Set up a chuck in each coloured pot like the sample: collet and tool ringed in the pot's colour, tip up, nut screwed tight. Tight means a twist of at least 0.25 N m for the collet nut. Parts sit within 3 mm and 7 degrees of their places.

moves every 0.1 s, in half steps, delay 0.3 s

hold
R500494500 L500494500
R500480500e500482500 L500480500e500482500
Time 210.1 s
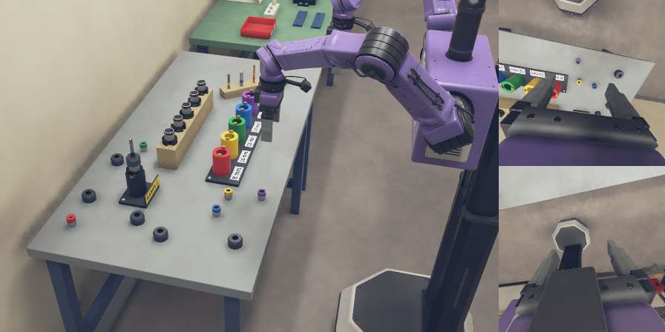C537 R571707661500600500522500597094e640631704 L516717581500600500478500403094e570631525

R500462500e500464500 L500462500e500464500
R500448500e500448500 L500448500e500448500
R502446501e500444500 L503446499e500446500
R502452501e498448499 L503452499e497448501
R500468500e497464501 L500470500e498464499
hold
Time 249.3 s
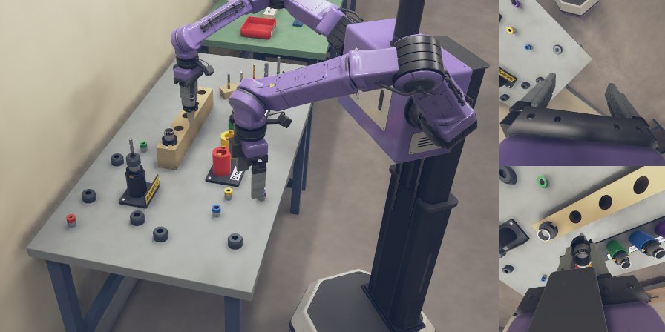C537 R456735649499600500551500586032e524658693 L502706508500600500534500406094e578620489

R592524472501558498500
R558542480501540498500
R528558492
R509568497
R503566499
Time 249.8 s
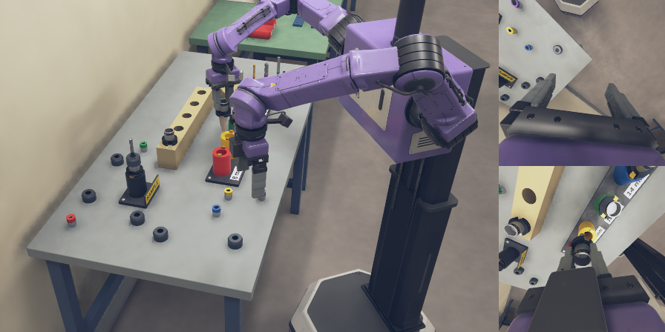C537 R482736641499600500589501546032e537667704 L502706508500600500534500406094e578620489

R502556501
R503536499
hold
R501502498
hold
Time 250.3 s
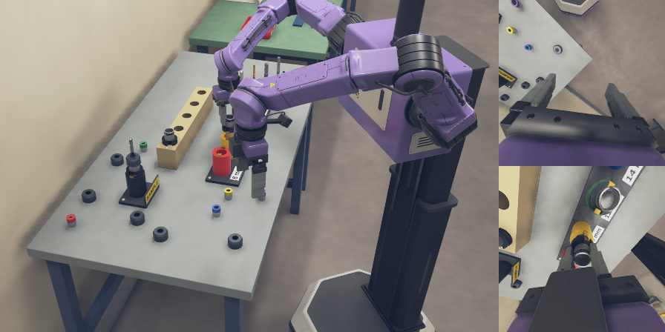C537 R485750640500600500593500538032e535667702 L502706508500600500534500406094e578620489

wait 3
R498494499
hold
R498498499
R500506500
R500514500
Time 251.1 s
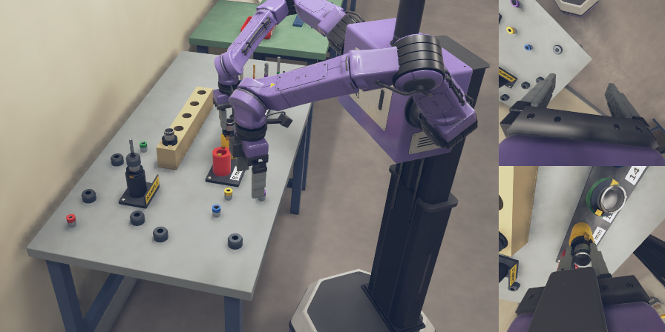C537 R485752640500600500593500538032e534666701 L502706508500600500534500406094e578620489

R500518500
R501514498
hold
hold
hold
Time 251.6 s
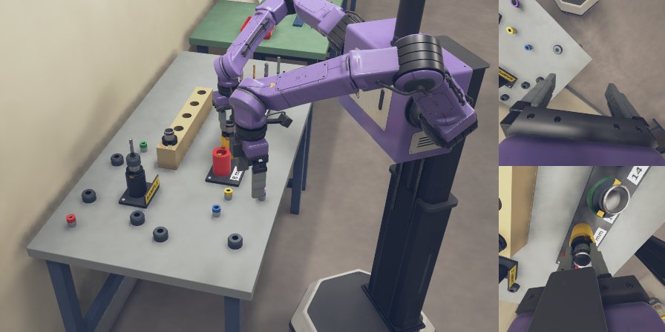C537 R485755640500600500593500538032e533666701 L502706508500600500534500406094e578620489

R500500500499502502516
hold
hold
hold
R502486501
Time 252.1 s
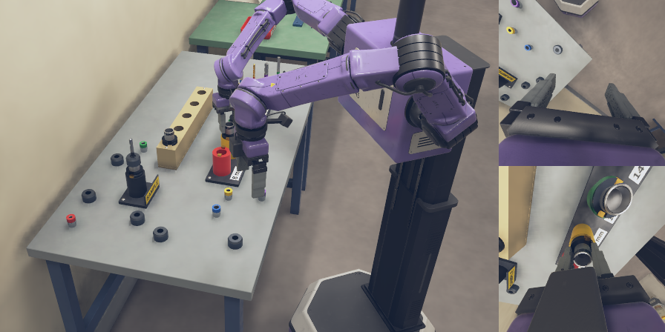C537 R485756640499600500593500537048e532665700 L502706508500600500534500406094e578620489

R502460501
R484438497500498500500
R452434492500494500500
R416446487501488498505e447448454
R386462482501482498500
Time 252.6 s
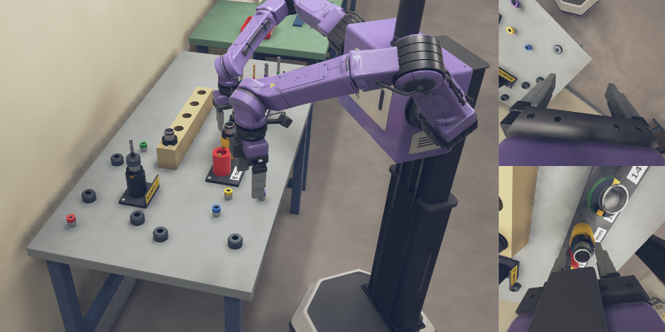C537 R485752640499600500593501537048e533666701 L502706508500600500534500406094e578620489

R370478479501478498503
R364488479500476500500
R364494479499476502500e424488407
R366500480499478502500e428512407
R383510481499480502500e439526414
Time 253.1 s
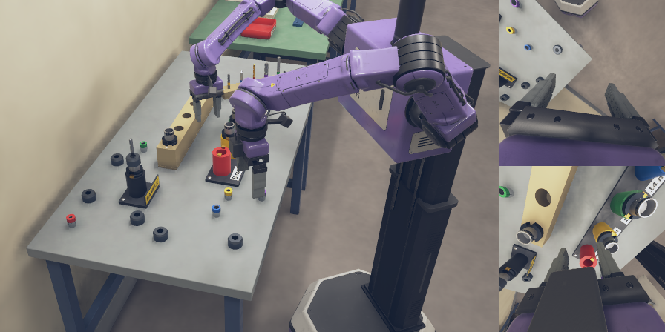C537 R465743637501600500588499547055e524657692 L502706508500600500534500406094e578620489

R406518486499486502500e451528426
R438520489499490502504
R466514496
R487506500
R497500503499500502497
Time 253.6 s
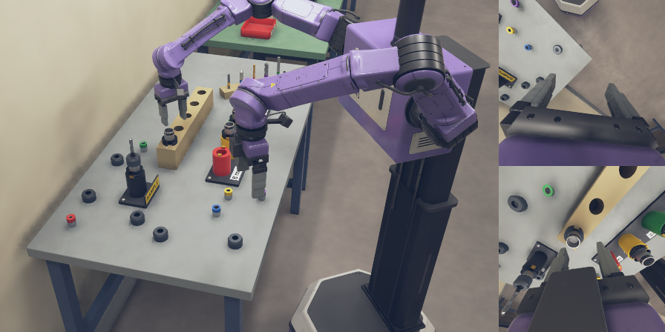C537 R440744633501600500581499559055e509658673 L502706508500600500534500406094e578620489

hold
R499500502
hold
hold
hold
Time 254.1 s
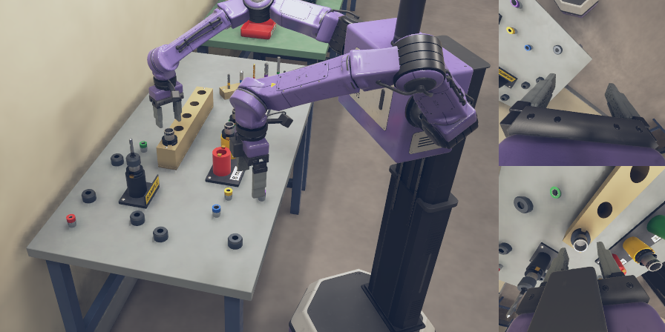C537 R437745633500600500580500560056e507660669 L502705508500600500534500406094e578620489

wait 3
R499530496500500500496
R500556494500500500492
R500572494
R499562497
R500540500499500502500
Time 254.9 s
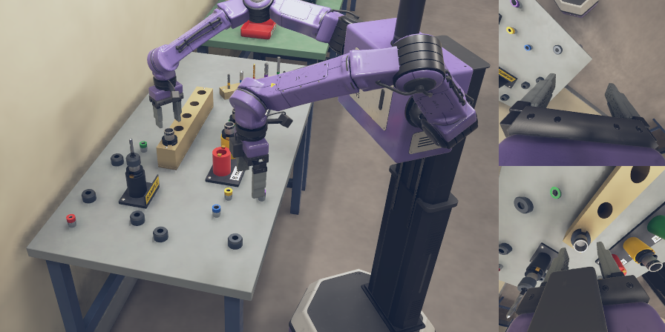C537 R437746633500600500580500560052e507660669 L502706508500600500534500406094e578620489

R502522501
hold
hold
hold
R498500499500500500460
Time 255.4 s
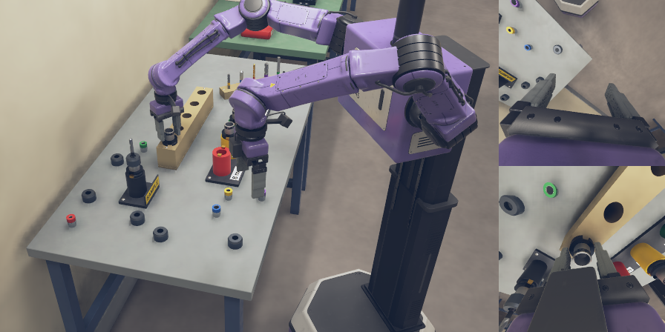C537 R437758632500600500580500560048e505665666 L502706508500600500534500406094e578620489

R500500500500500500460
R500500500500500500460
hold
R500494500
R500468500500504500500e507486511
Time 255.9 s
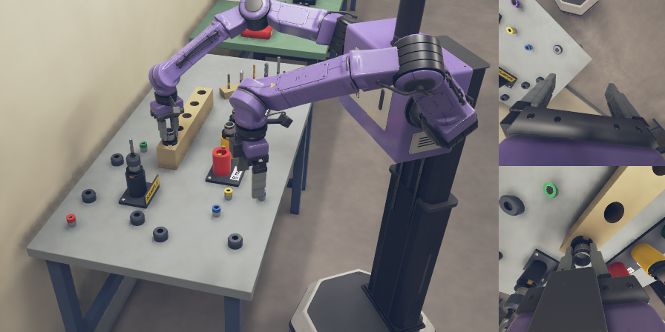C537 R437758632500600500580500560032e505665665 L502706508500600500534500406094e578620489

R500436500500508500500e510472516
R501404498500512500500e516458522
R508388496500516500500e518450522
R536398486500518500500
R566420474500520500500
R599448464500518500500
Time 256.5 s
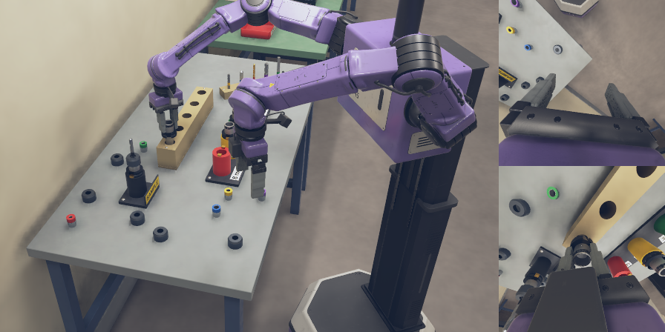C537 R437748633500600500583500556032e506662668 L502706508500600500534500406094e578620489

R617464459500520500500e543460551
R626476457500520500500e542470548
R629486454500522500500
R627496453498522499500
R620506455499520497500
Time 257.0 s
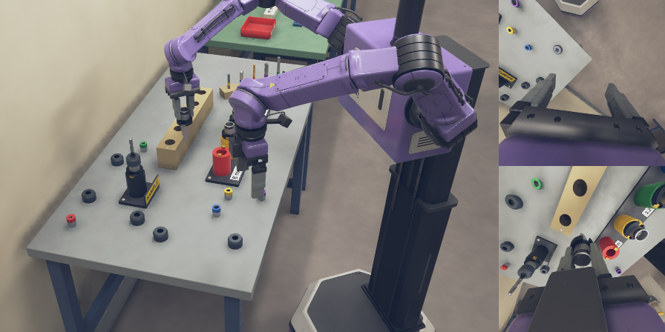C537 R453735627499600500590501544032e513651676 L502706508500600500534500406094e578620489

R594522466499516497500e508496507
R563540478501510498500
R531558489500506500500
R511570497
R503568499
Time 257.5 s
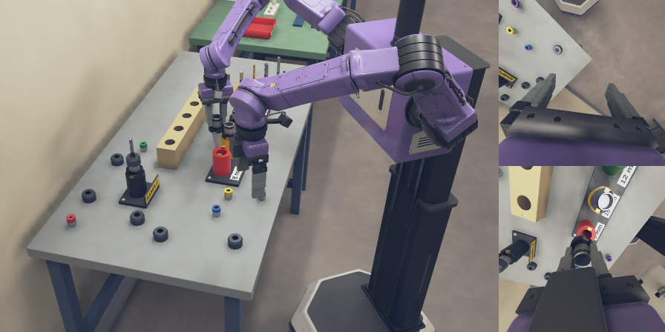C537 R477737618499600500595501531032e519646682 L502706508500600500534500406094e578620489

R502558501e481524486
R501536498
R502516501
hold
R502498501
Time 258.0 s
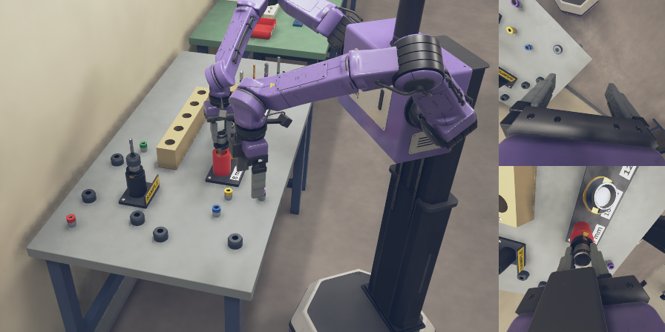C537 R480751617500600500596500529032e515650679 L502706508500600500534500406094e578620489

hold
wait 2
R501498498
R501500498501500498500
R501504496
R501508498
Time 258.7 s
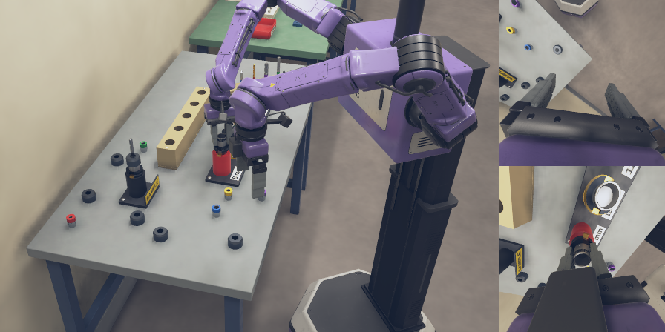C537 R480752617499600500596501529032e515652679 L502706508500600500534500406094e578620489

R501514498
R500518500
R502514501
hold
hold
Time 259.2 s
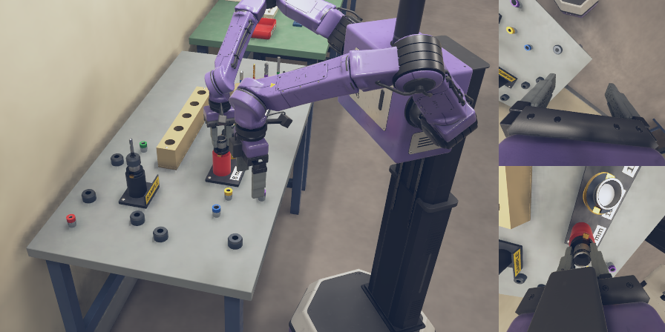C537 R480754617500600500596500529032e513652677 L502706508500600500534500406094e578620489

R502502501500500500516
hold
hold
hold
R500496500
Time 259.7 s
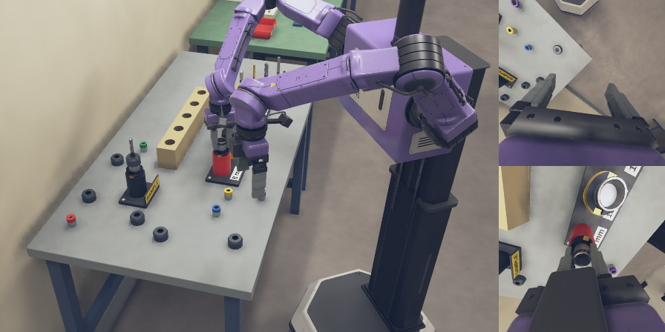C537 R480756617500600500596500529032e513653677 L502706508500600500534500406094e578620489

R500476500
R501454496e513486512
R505448478500498500500
R509458457500494500500
R516486428501488498500
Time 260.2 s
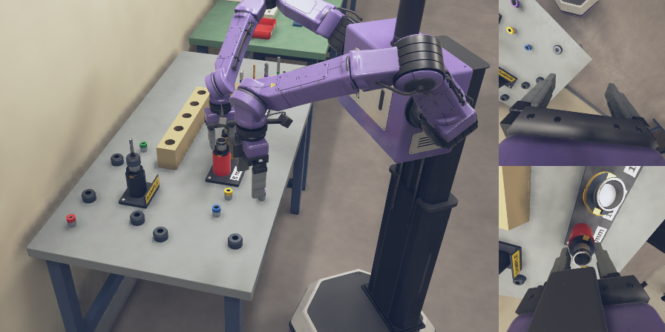C537 R480755617500600500596500529048e513652677 L502706508500600500534500406094e578620489

R519512405500482500500e460496419
R520540393500478500500e454510406
R522558396500476500500e454528404
R520572408500474500500e458542405
R518582422498476499500
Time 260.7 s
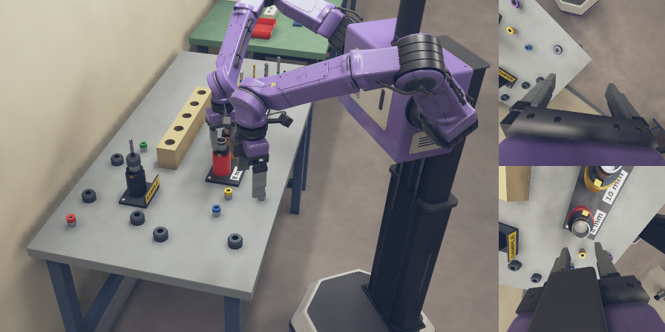C537 R482750605500600500593500536048e511648671 L502705508500600500534500406094e578620489

R512578447497480501500
R508564469497488501500
R502540488
R501520496
hold
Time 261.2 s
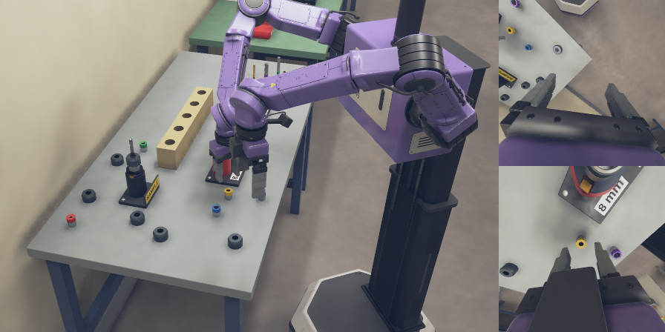C537 R486765587501600501586499551048e502656651 L502706508500600500534500406094e578620489

hold
hold
hold
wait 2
R499500502
hold
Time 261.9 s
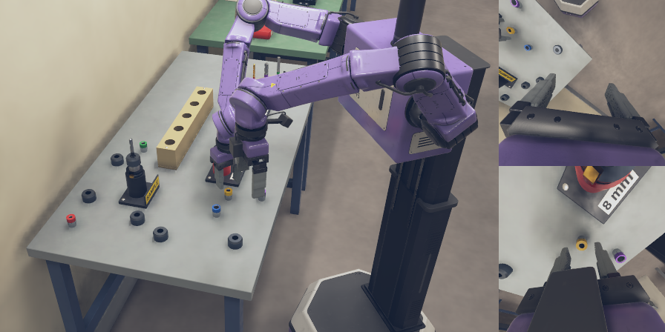C537 R486769586500600500585500553048e502659648 L502706508500600500534500406094e578620489

hold
R501518498500498500497
R501536496500498500493e495526490
R501544496
R501536498500500500500
R500522500
R502514501
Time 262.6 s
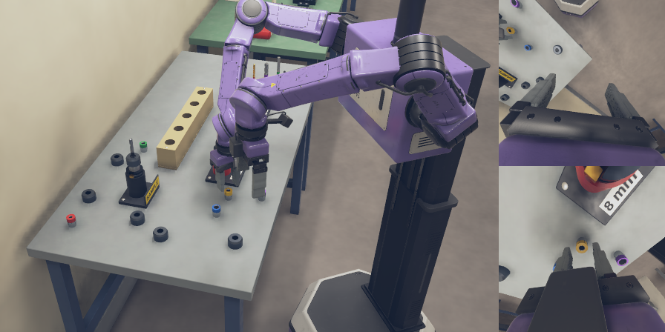C537 R486773586500600500585500553041e501661647 L502705508500600500534500406094e578620489

R500506500
hold
hold
R500500500500500500460
hold
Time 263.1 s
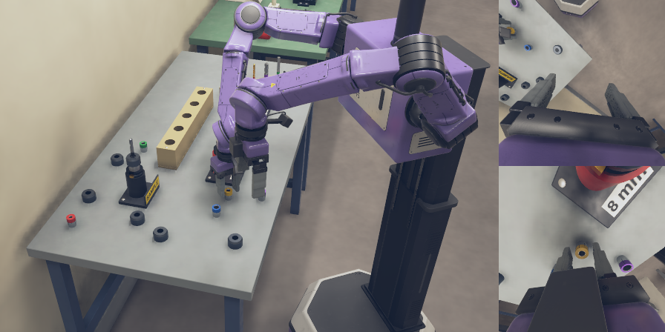C537 R486777586500600500585500553041e501664645 L502706508500600500534500406094e578620489

hold
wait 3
R500468500
R499436502e507462523
R499400510e514442542
R501386523e522438559
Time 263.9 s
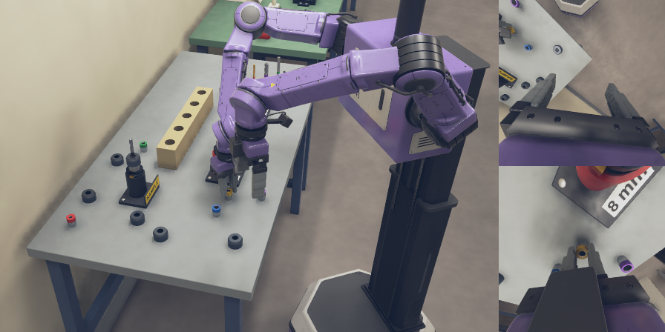C537 R486777586500600500585500553024e501664645 L502706508500600500534500406094e578620489

R500382542e530436572
R498388560e539442585
R498402581e545454598
R497414597e554468609
R499430611e561486615
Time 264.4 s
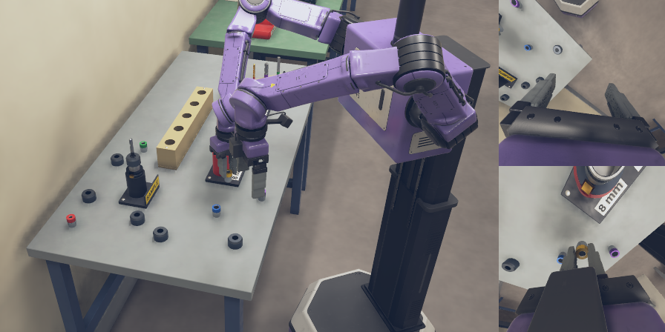C537 R486758589500600500585501553024e504653655 L502706508500600500534500406094e578620489

R499444619e568504617
R500458623e575524617
R498470627e580542613
R498486629e585562606
R498502623e584584595
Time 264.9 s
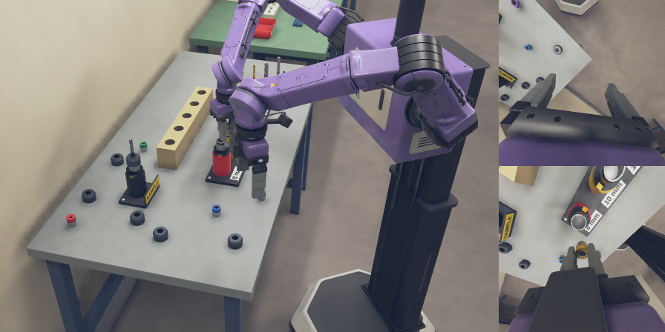C537 R485740609500600499585501553024e516647678 L502706508500600500534500406094e578620489

R499520598
R500530567
R501526536
R499516516
hold
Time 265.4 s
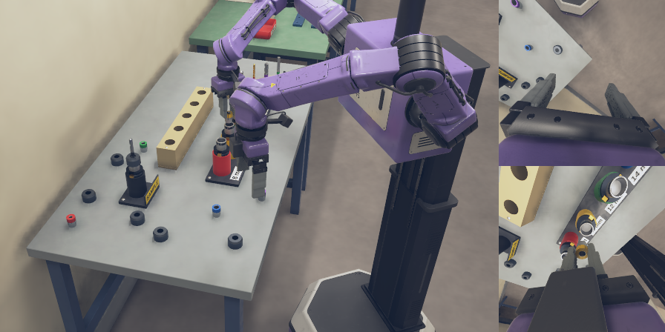C537 R485738635500600499585501553024e534661701 L502705508500600500534500406094e578620489

hold
hold
R501518503
R501534504
R501546504
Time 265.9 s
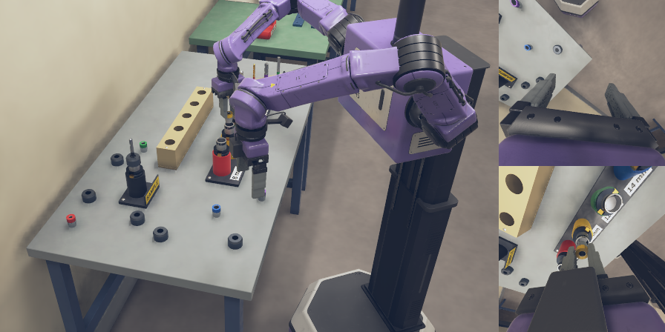C537 R485741640500600500585500553024e536666703 L502706508500600500534500406094e578620489

R499542502
R501530503
hold
R499504502
hold
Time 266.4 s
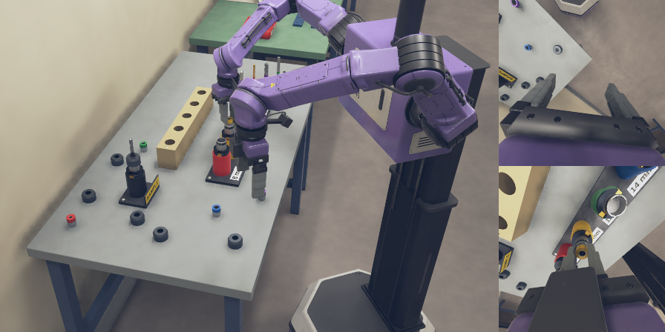C537 R485747640500600500585500553024e535665702 L502706508500600500534500406094e578620489

hold
R499500502
hold
hold
hold
R499500502500500500516
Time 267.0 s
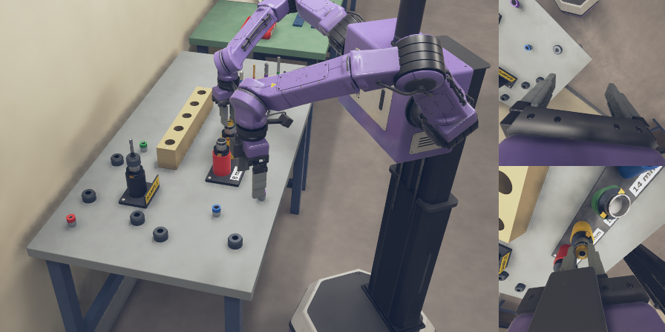C537 R485749640500600500585500553024e534665702 L502706508500600500534500406094e578620489

hold
R500500500
hold
hold
hold
hold
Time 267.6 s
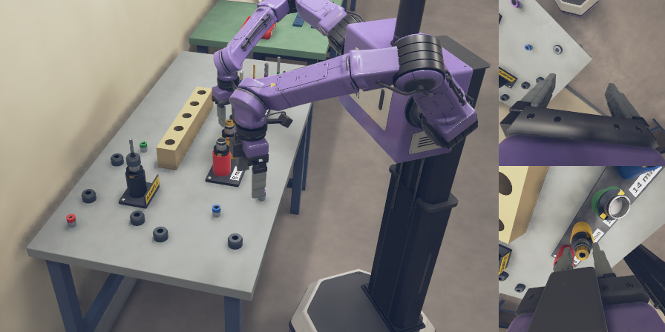C537 R485749641500600500585500553040e534665702 L502705508500600500534500406094e578620489

R500484494500496500500
R499464483500490500500
R496454446500468500500
R491462407502440501500
R488480377502414501500e409424403
R487498364500398500505e408450392
R491510367499390497500e419480397
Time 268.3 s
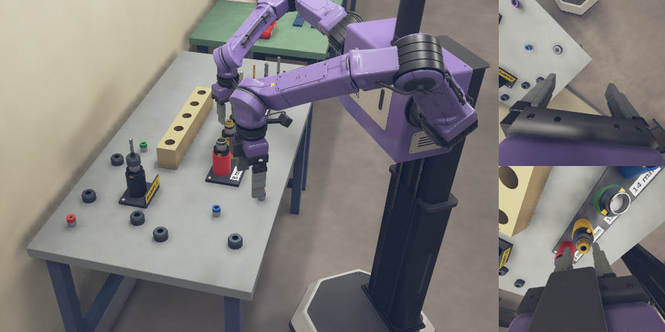C537 R485745638500600500582500558040e533662701 L502705508500600500534500406094e578620489

R491516374496388499500e429492399
R492522383496388499500e437512405
R491526386498390499500e445518408
R490532388498390499500e449532407
R489536388497388501503e455538407
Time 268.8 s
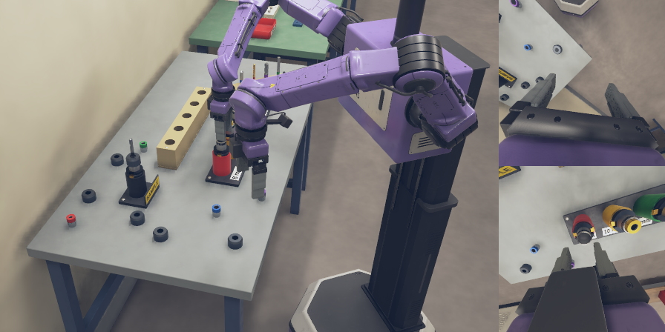C537 R482743611500600501524499597045e515651679 L502706508500600500534500406094e578620489

R489544388497388501500e462548407
R490552388497388501500e467560404
R491568393498392499500
R492582397498398499500
R493584422497416501500
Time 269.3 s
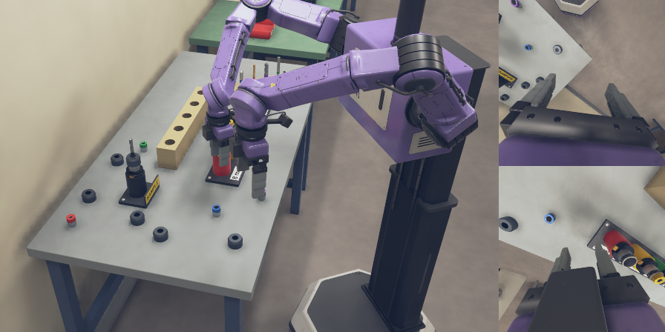C537 R480750587500600501445500584048e504657658 L502706508500600500534500406094e578620489

R496574451497438501500e497564449 Le500500500
R496550478497464501500
R498528493
hold
hold
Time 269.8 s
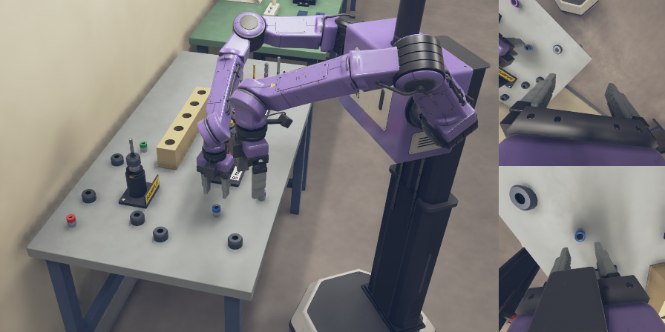C537 R478766568501600501405501530048e500671639 L502706508500600500534500406094e578620489

hold
R500518500499500502497
R501534498499500502493
R501542498
R498536499
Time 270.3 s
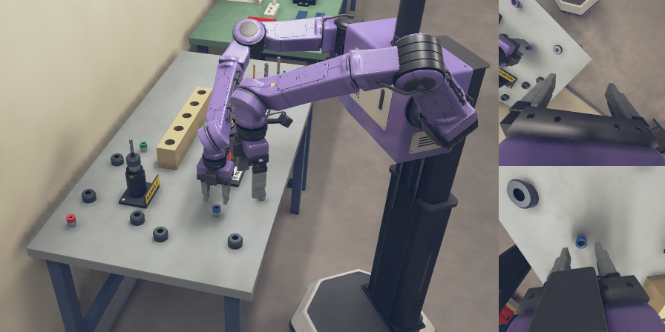C537 R478769567501600500403501523048e500675638 L502706508500600500534500406094e578620489

R498522499
R500514500
hold
hold
hold
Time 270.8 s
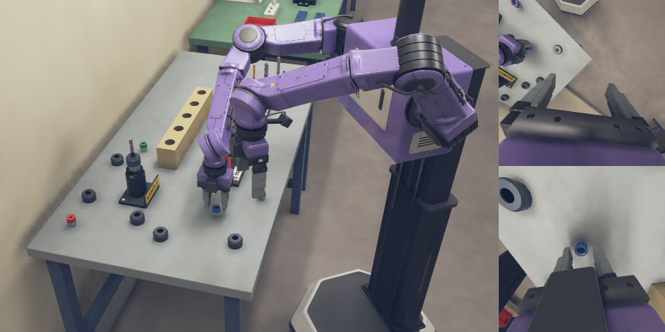C537 R478776567500600500403500523041e500678636 L502706508500600500534500406094e578620489

R500500500500500500460
hold
hold
hold
hold
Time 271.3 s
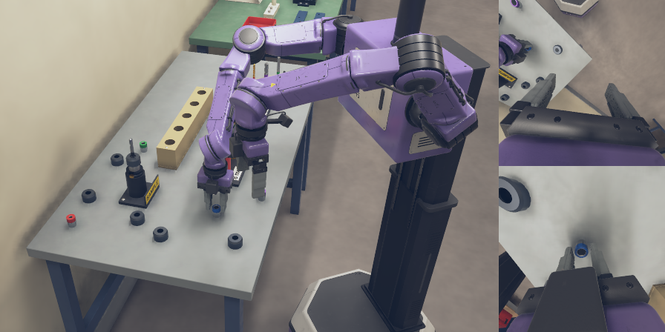C537 R478777567500600500403500523024e500679635 L502706508500600500534500406094e578620489

hold
R502468501500498500500
R501434504500494500500e496466520
R504400522500490500500e496444547 Le500500500
R507388544502488501500e500440567
R511392572502486501500
R515404593501486498500
R516420610501484498500
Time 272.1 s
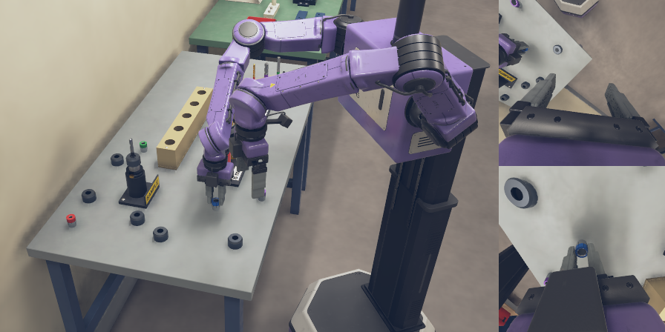C537 R478768568500600500402500520024e500674639 L502706508500600500534500406094e578620489

R518432619501484498500e537466624
R518442625503486499500e547480625
R519450629503486499500e559492629
R518456631503486499500e567500621
R520462632503484499500e578512620
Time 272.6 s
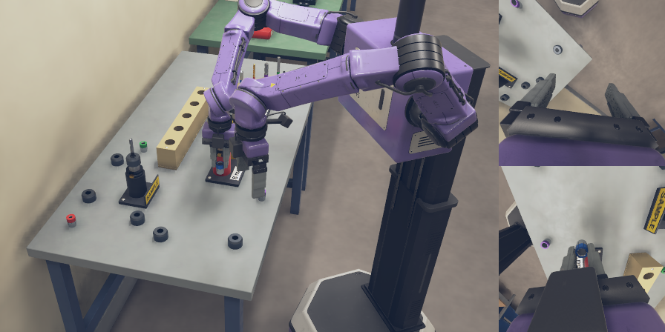C537 R481748586499600499400499509024e504662661 L502706508500600500534500406094e578620489

R520466634503486499500
R519470636503486499500
R519476636503486499500
R519480636503484499500
R519484636503484499500
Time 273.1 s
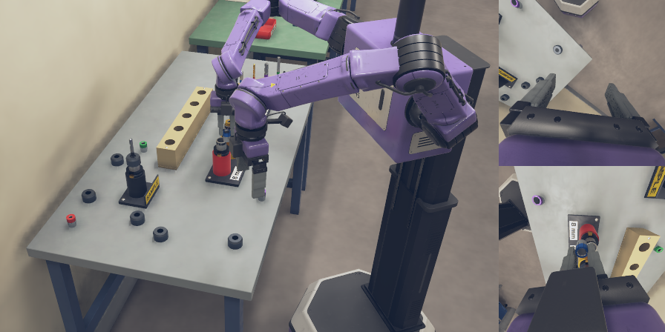C537 R485739614499600499400499498024e519662688 L502706508500600500534500406094e578620489

R518486637503486499500
R520490638503486499500
R520494638503486499500
R522500639503484499500
R523504637503486499500
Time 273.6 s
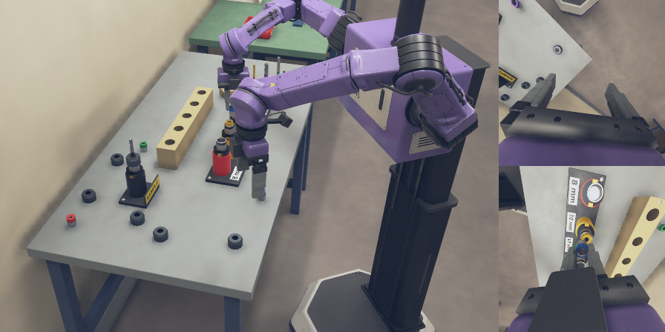C537 R489734643499600499401499488024e543674707 L502706508500600500534500406094e578620489

R525514635503486499500
R525524629503486499500
R522534605503488499500
R516540572503490499500
R509530538
